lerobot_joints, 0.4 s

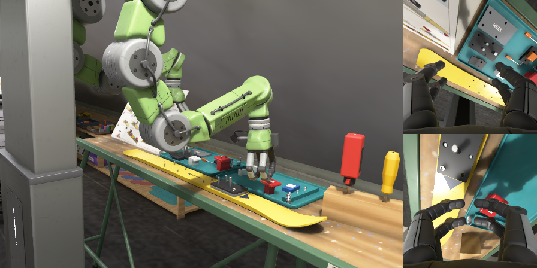R joints 5 -18 35 95 119 139 97, 418 -258 920, 5 -13 -99, 92 38 0, 14, tips 18 -15 131, 18 15 130, -18 15 130, -18 -15 130. L joints 8 -24 79 54 125 141 -123, 469 251 996, 0 0 -100, 49 -87 0, 94, tips 18 55 147, 18 -55 147, -18 -55 147, -18 55 147. Torso joints 813. Base. Camera -366 -865 1249, 65 73 -20, 75 -66 4
{"right_j1.pos": 4.9, "right_j2.pos": -18.3, "right_j3.pos": 34.9, "right_j4.pos": 95.3, "right_j5.pos": 119.4, "right_j6.pos": 138.8, "right_j7.pos": 97.0, "right_grip.pos": 11, "right_thumb_x.pos": 18.4, "right_thumb_y.pos": -15.0, "right_thumb_z.pos": 130.5, "right_index_x.pos": 18.4, "right_index_y.pos": 14.9, "right_index_z.pos": 130.4, "right_middle_x.pos": -18.4, "right_middle_y.pos": 14.7, "right_middle_z.pos": 130.1, "right_ring_x.pos": -18.4, "right_ring_y.pos": -15.0, "right_ring_z.pos": 130.4, "left_j1.pos": 7.8, "left_j2.pos": -23.6, "left_j3.pos": 79.3, "left_j4.pos": 54.0, "left_j5.pos": 125.0, "left_j6.pos": 141.3, "left_j7.pos": -123.1, "left_grip.pos": 74, "left_thumb_x.pos": 18.4, "left_thumb_y.pos": 55.0, "left_thumb_z.pos": 146.6, "left_index_x.pos": 18.4, "left_index_y.pos": -54.7, "left_index_z.pos": 146.7, "left_middle_x.pos": -18.4, "left_middle_y.pos": -54.7, "left_middle_z.pos": 146.7, "left_ring_x.pos": -18.4, "left_ring_y.pos": 54.8, "left_ring_z.pos": 146.7, "t1.pos": 812.6, "forward.pos": 0.0, "left.pos": 0.0, "turn_left.pos": 0.0}

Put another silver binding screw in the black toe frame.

{"right_j1.pos": 10.6, "right_j2.pos": 2.8, "right_j3.pos": 30.1, "right_j4.pos": 77.5, "right_j5.pos": 123.0, "right_j6.pos": 134.2, "right_j7.pos": 94.9, "right_grip.pos": 11, "right_thumb_x.pos": 18.4, "right_thumb_y.pos": -15.5, "right_thumb_z.pos": 130.5, "right_index_x.pos": 18.4, "right_index_y.pos": 15.0, "right_index_z.pos": 130.3, "right_middle_x.pos": -18.4, "right_middle_y.pos": 14.9, "right_middle_z.pos": 130.1, "right_ring_x.pos": -18.4, "right_ring_y.pos": -14.3, "right_ring_z.pos": 130.3, "left_j1.pos": 7.8, "left_j2.pos": -24.0, "left_j3.pos": 79.5, "left_j4.pos": 54.2, "left_j5.pos": 125.0, "left_j6.pos": 141.3, "left_j7.pos": -123.2, "left_grip.pos": 75, "left_thumb_x.pos": 18.4, "left_thumb_y.pos": 55.0, "left_thumb_z.pos": 146.2, "left_index_x.pos": 18.4, "left_index_y.pos": -55.4, "left_index_z.pos": 146.7, "left_middle_x.pos": -18.4, "left_middle_y.pos": -55.4, "left_middle_z.pos": 146.7, "left_ring_x.pos": -18.4, "left_ring_y.pos": 55.1, "left_ring_z.pos": 146.7, "t1.pos": 812.6, "forward.pos": 0.1, "left.pos": -0.1, "turn_left.pos": 0.0}
